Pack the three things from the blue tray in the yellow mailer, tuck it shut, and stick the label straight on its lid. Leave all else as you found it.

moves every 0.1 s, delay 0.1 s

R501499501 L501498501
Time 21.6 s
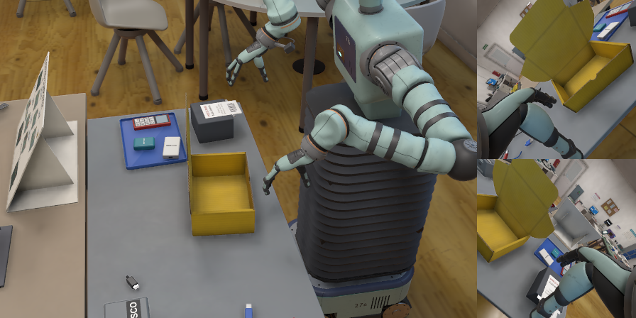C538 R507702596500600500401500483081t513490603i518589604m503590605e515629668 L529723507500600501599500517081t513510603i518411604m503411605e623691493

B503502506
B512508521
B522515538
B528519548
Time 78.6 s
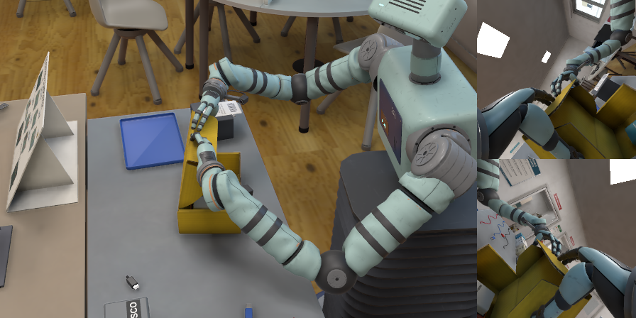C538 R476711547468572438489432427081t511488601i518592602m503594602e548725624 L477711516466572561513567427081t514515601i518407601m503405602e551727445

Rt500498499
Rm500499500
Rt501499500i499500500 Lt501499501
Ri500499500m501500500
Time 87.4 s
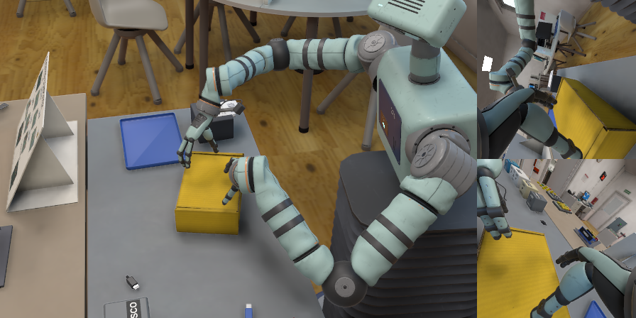C538 R477728545508599488421499439080t512492604i517584605m503586605e530695623 L492725511456588520489517402079t513507604i518415605m503416605e555726436

R522495549495508514500i500488500m500487500 L456485498493498495500i500512500m500511500e466466519
R523495548495508514500t500505500i500488500m500488500 L460488498493498496500t500493500i500512500m500512500e471469521
R523496548496507515500t500509500i500489500m500488500 L474499499495499497500t500489500i500511500m500512500
R522496548496507515500t500511500i500489500m500488500 L489510499t500489500i500512500m500512500
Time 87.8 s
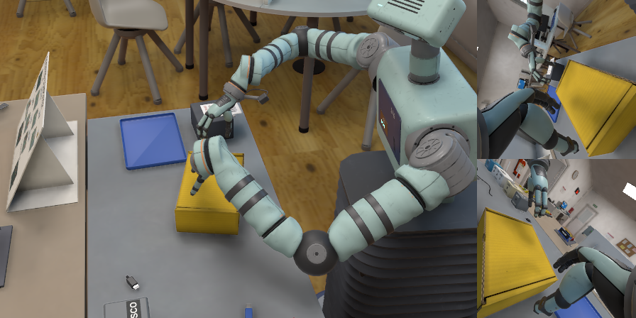C538 R485727567484597481417477449057t512500605i517570605m503571605e550696646 L474720511463592510492508401055t512497605i518429605m504430606e540712444

R522496548495508515500t500511500i500493500m500489500 L497508499t500490500i500512500m500513500
R522496548495508515500t500511500i500494500m500495500 L501502499t500490500i500512500m500508500
R522496547496508515500t500511500m500497500 Lt500490500i500506500m500506500
R521497546496508515500t501502500i500496500m500498500 Lt500489500i500504500
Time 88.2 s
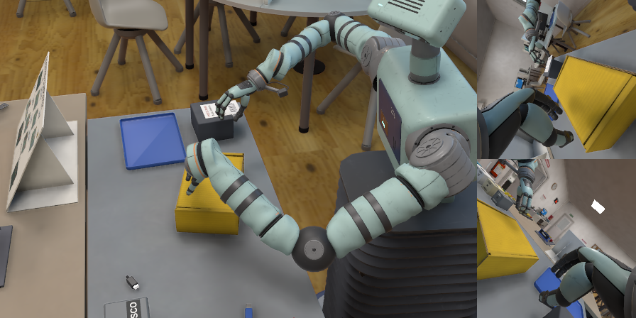C538 R494725588460589477420454461034t512514605i517560606m503560605e577691660 L472724511463593509492507401028t512484605i518443606m504444606e539712446

R521497547495508515500t501511498i500490498m500494499 Lt500496499i500505499m500504499
R521497550495508515500t500503500i501500500m500499500 Lt501488497i500510497m500506498
R521497550496509515500t500509498i500497499m500498499 Lt500499500i500501500m500501500
R520497548496509514500t500498501i500504501m500503501 Lt501493498i500502499m500501499
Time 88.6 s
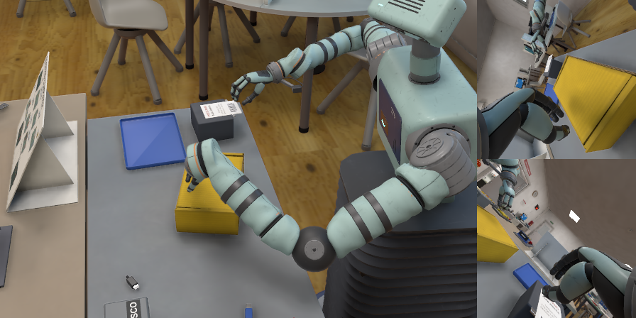C538 R503723608440576476429435473022t513521604i518555605m503556605e605697662 L472724511463593509493507401011t513474603i518451604m504449604e539712446

R516498539497507512500 Lt500502501i500495501m500497501
R511499527498506509500
R506499514t500499500
R502499505i500501500
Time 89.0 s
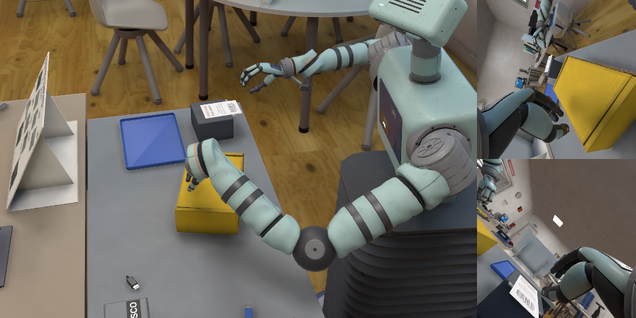C538 R508722623427565479438424483026t513520605i517558606m503559606e624706655 L472724511463593509493507401015t513474604i518447605m504447605e539712446

R501499501
hold
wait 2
R501498499 L501498498
R500498498
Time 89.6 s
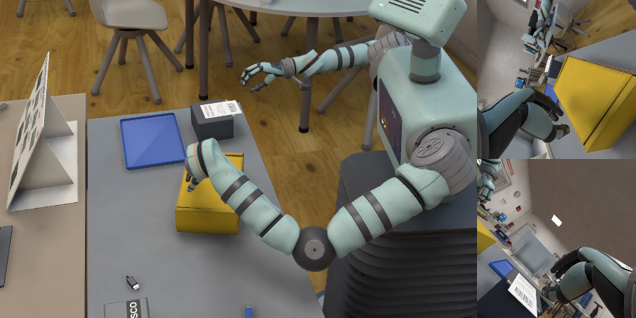C538 R508722623426565480438424483026t513520605i518559606m503559606e625707655 L472724511463593509493507401016t513475604i518446605m504446605e539712446

hold
hold
hold
R500507499
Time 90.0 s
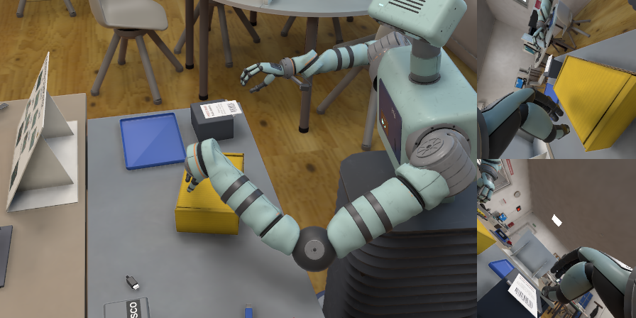C538 R508722623426565480438424483026t513520605i518559606m503559606e625707655 L472724511463593509493507401016t513475604i518446605m504446605e539712446

R498516498
R497524497
R496528498
R494522497
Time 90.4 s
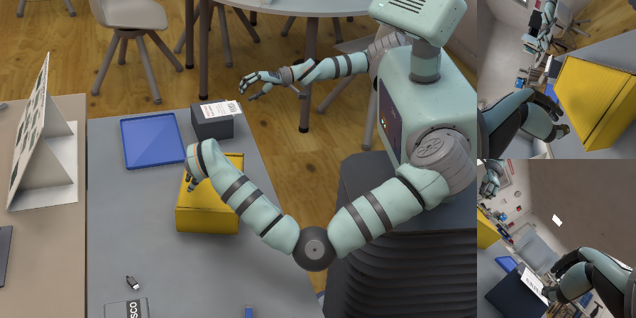C538 R507731623426564480438424483026t513520605i517559606m503559606e624712653 L472724511463593509493507401016t513475604i518446605m504446605e539712446

R492513496
R490506496
R489501496
R489498496
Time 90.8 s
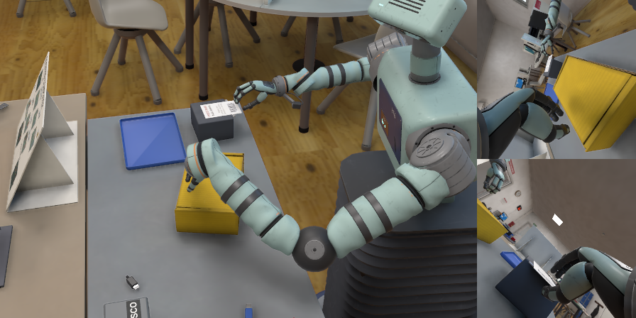C538 R502737621426564480438424483026t513520605i517559606m503559606e620718651 L472723511463593509493507401016t513475604i518446605m504446605e539712446

R491498496
R495497498
hold
R501498499
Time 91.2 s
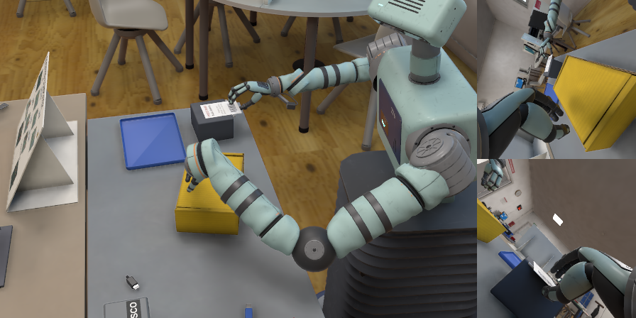C538 R498737621426565480438424483026t513520605i517559606m503559606e616720651 L472724511463593509493507401016t513475604i518446605m504446605e539712446

hold
Rt500503500i500496500m500496500
Rt500505500i500494500m500494500
Rt500505500i500494500m500494500
Rt500504500i500494500m500494500
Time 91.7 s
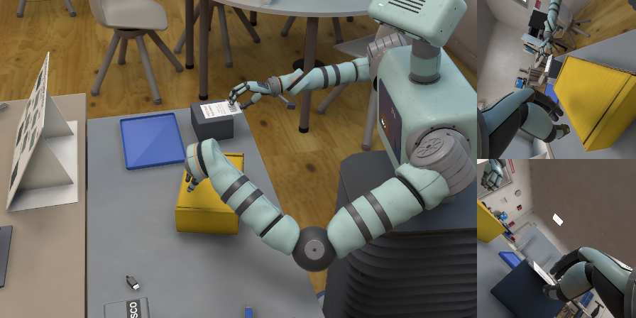C538 R498737620426565480438424483018t513523605i517554606m503555606e616720651 L472724511463593509493507401016t513475604i518446605m504446605e539712446

Rt500504500i500494500m500494500
Rt500504500i500493500m500494500
Rt500505500i500493500m500494500
Rt500505500i500493499m500494499
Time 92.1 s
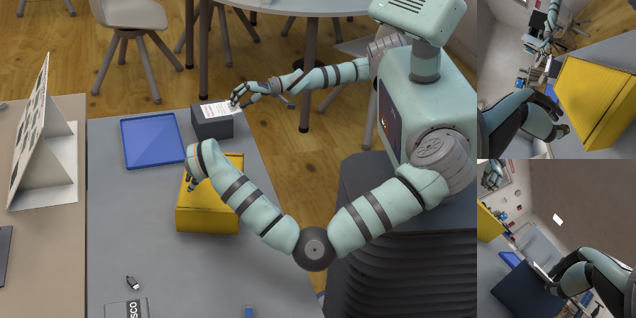C538 R499737620426565480438424483007t513528605i518547606m503548606e616720651 L472723511463593509493507401016t513475604i518446605m504446605e539712446

Rt499505500m500495499
Rt500502499i500497499m500498499
Rt500505498i500496499
Rt501509496i499493497m500497498
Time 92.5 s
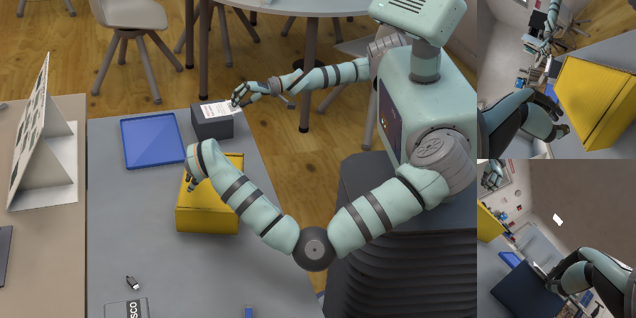C538 R499737620426565480438424483001t513530605i518544606m503544606e616720651 L472723511463593509493507401016t513475604i518446605m504446605e539712446

R501497499t501511496i499491496m501496498
R501492499
R500487499t501509497
R499483499i499492497
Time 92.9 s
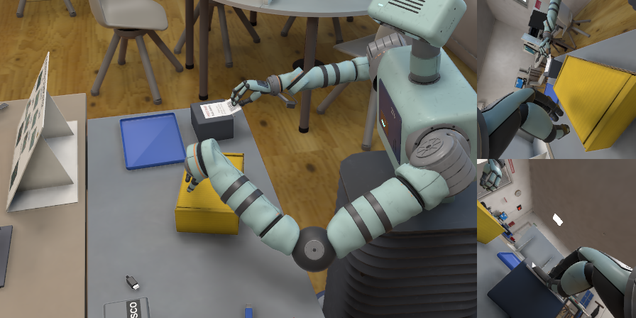C538 R498735620426565480438424483000t513533604i518542605m504543605e615719651 L472724511463593509493507401016t513475604i518446605m504446605e539712446

R499480499
R497479498
R494477497
R492475496 L501499499
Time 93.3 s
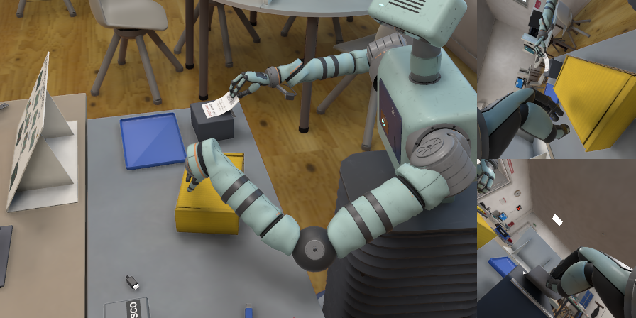C538 R497727620427565480438424483000t513533604i517541605m504543605e614715654 L472723511463593509493507401016t513475604i518446605m504446605e539712446

R492473496
R492470496500500501500
R493470492
R495478478500502501500
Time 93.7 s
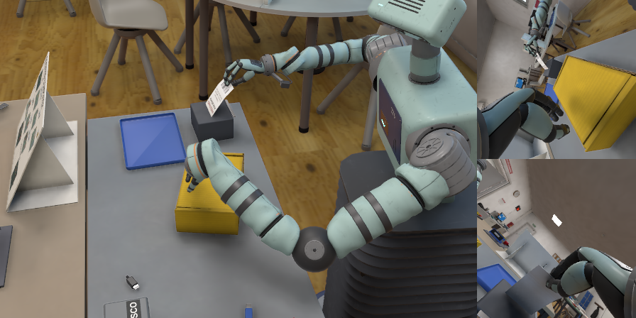C538 R492716618426564479438423483000t513533604i517541605m504543605e608709658 L472724511463593509493507401016t513475604i518446605m504446605e539712446

R496487463500504500500
R496494453500505500500
R497498447500506500500
R498499445500506500500
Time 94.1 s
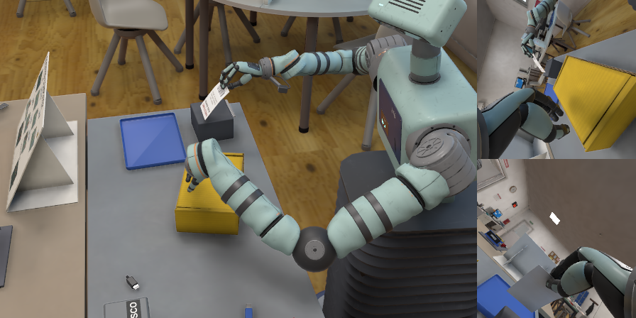C538 R490712602425564484437423487000t513533604i517541605m504543605e598717654 L472724511463593509493507400016t513475604i518446605m504446605e539712446

R498499445500506500500
R498499445500506500500e460537451
R498499445500506500500e462532446
R498500446500506500500
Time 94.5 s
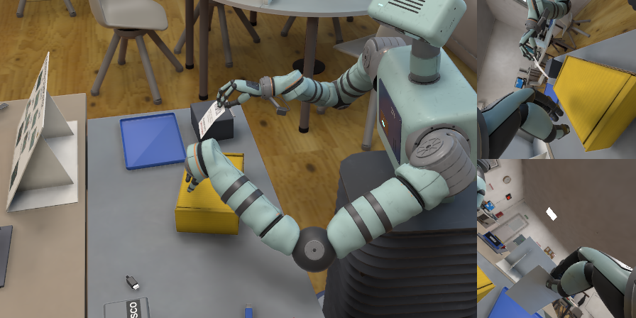C538 R489712578424564492436423494000t513533604i517541605m504543605e581737635 L472724511463593509493507400016t513475604i518446605m504446605e539712446

R498500446500505500500
R498499445501505500500e477514439
R498500446500506500500e480507441
R498500447500506499500e479500449
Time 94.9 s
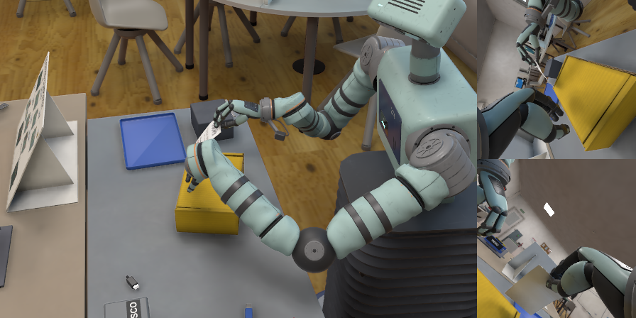C538 R487712554423564499436423499000t513533604i517541605m504543605e569747607 L472724510463593509493507401016t513475604i518446605m504446605e539712446

R498500449500505499500e474492460
R498500459500504500500e477490472
R499499472500503501500e486493479
R500498486e494496488
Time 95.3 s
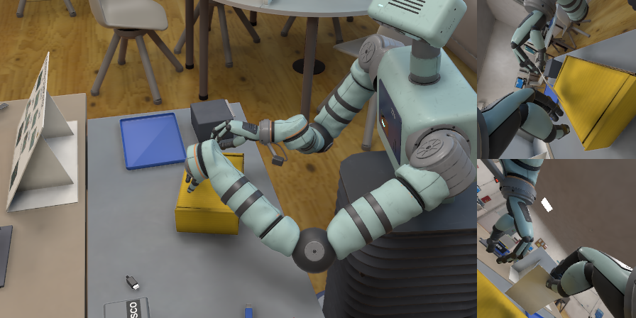C538 R486713534424564505436423504000t513533604i517541605m504543605e559745588 L472724510463593509493507401016t513475604i518446605m504446605e539712446

Rt502508497
R502499501
hold
hold
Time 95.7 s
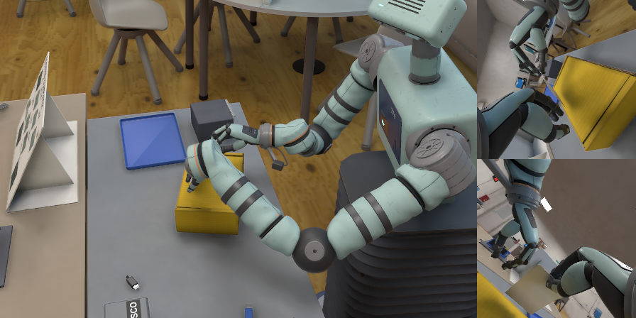C538 R486713531423564506436423505000t513533604i517541605m504543605e558744585 L472724510463593509493507401016t513475604i518446605m504446605e539712446

hold
R501499502
hold
hold
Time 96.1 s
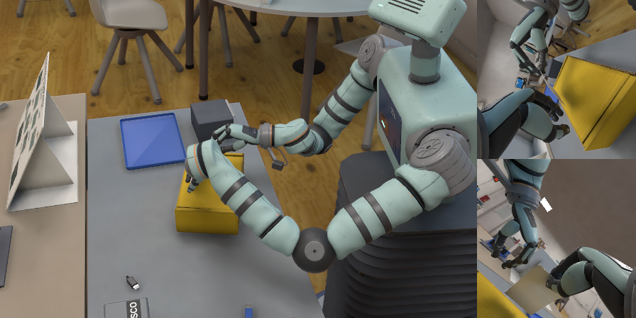C538 R486713532423564505436423505000t513533604i517541605m504543605e558744586 L472724510463593509493507401016t513475604i518446605m504446605e539712446

hold
R498504502498500500500
R497509502497501500500
R501511501
R506511500499500500500 L501499502
